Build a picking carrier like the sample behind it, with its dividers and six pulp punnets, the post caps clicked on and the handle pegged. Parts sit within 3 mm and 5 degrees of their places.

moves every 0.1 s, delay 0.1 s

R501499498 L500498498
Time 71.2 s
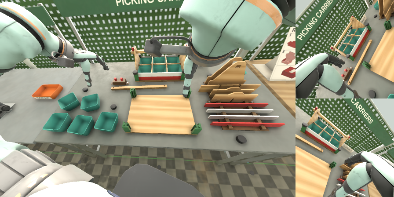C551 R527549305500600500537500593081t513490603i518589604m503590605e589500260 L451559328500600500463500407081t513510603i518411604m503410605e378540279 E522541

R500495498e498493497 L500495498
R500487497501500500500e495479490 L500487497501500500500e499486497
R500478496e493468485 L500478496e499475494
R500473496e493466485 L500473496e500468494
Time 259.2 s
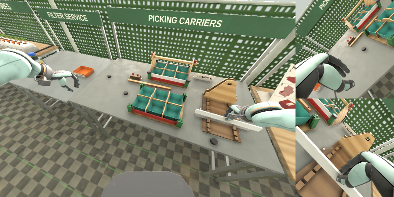C548 R600615322500600500533500594002t513532604i518546606m504546605e635535250 L412585344500600500467500406018t513476605i518445605m503446605e371543256 E500542

R448493508t500509497
R447493508501499499500
R447494508
R447493508 L500498498
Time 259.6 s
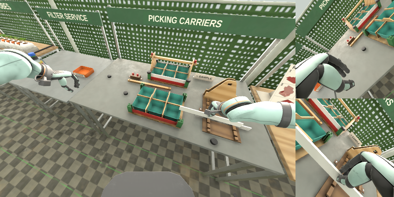C548 R574612327501600501533499594002t513532604i518546606m504546605e630543268 L412585344500600500467500406018t513476605i518445605m503446605e372543256 E500542

R447493507
R447493507e466509548
R447493508501500499500
R447493508501499499500
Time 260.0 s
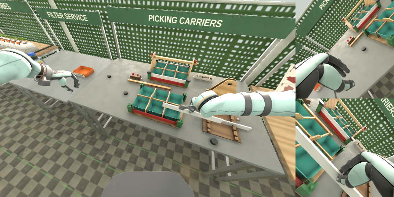C548 R553610330502600501533498594002t513532604i518546606m504546605e615548289 L412585344500600500467500406018t513476605i518445605m503446605e372542255 E500542

R447493508
R448493507501500500500
R448493507501500500500
R449493507501499500500
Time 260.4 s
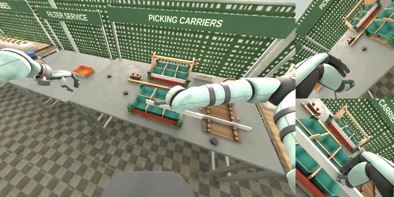C548 R529607333503600502532497595002t513532604i518546606m504546605e593548304 L412585343500600500467500406018t513476605i518445605m503446605e372542255 E500542

R452494507501499500500
R463502505
R477512503
R490517501
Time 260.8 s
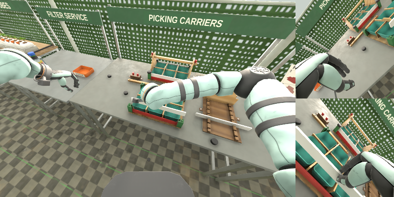C548 R512609336504600502532496595002t513532604i518546606m504546605e576550309 L412585343500600500467500406018t513476605i518445605m503446605e372542255 E500542

R499516499
R501509498
R501502499501500500500
hold
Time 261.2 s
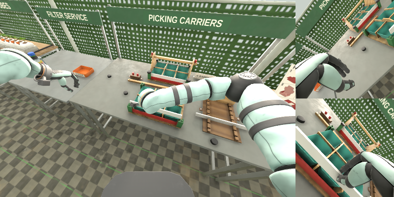C548 R511614336504600503532496595002t513532604i518546606m504546605e575553309 L412585343500600500467500406018t513476605i518445605m503446605e372542255 E500542

hold
hold
hold
R502499499
R503499499
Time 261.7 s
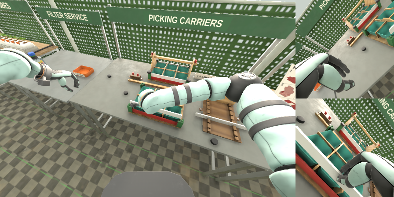C548 R511614336504600503532496595002t513532604i518546606m504546605e575553309 L412585343500600500467500406018t513476605i518445605m503446605e372542255 E500542

hold
hold
hold
R501500498501499499500
R501502498502499499500
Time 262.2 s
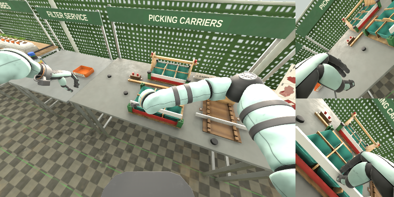C548 R512614336504600503531495595002t513532604i518546606m504546605e575554309 L412585343500600500467500406018t513476605i518445605m503446605e372542255 E500542

R500503498502499499500
R500504498502499499500
R501505498501499499500
R501505498
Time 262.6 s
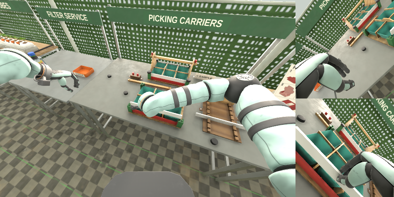C548 R512617336506600506530492595002t513532604i518546606m504546605e574555309 L412585343500600500467500406018t513476605i518445605m503446605e372542255 E500542

R501505499
R500505499
R499503499
R498500500
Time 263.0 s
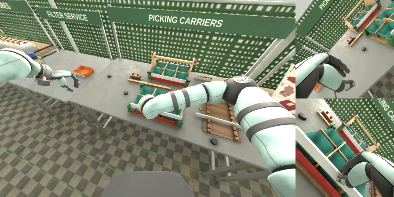C548 R511619336506600506529492595002t513532604i518546606m504546605e574557309 L412585343500600500467500406018t513476605i518445605m503446605e372542255 E500542

R499500500501500501500
R501502499502500503500
R502503498501500503500
R502503498501500502500
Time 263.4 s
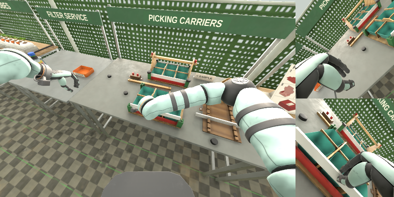C548 R511621336504600508530492595002t512532604i518546606m504546605e574559309 L412585343500600500467500406018t513476605i518445605m503446605e372542255 E500542

R502502498501500502500
R502501498
R502500498
hold
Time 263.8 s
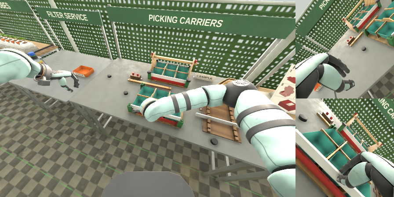C548 R511622336502600508530491595002t513532604i518546606m504546605e576560309 L412585343500600500467500406018t513476605i518445605m503446605e372542255 E500542

hold
R501494499
R501489499
R501486499
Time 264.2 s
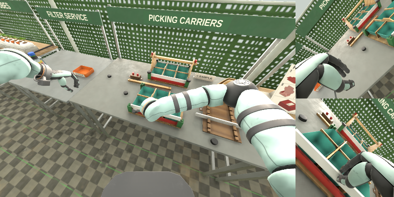C548 R511620336502600508530492595002t513532604i518546606m504546605e576558309 L412585343500600500467500406018t513476605i518445605m503446605e372542255 E500542

R501484499
R501485499
R501488499
R501492499
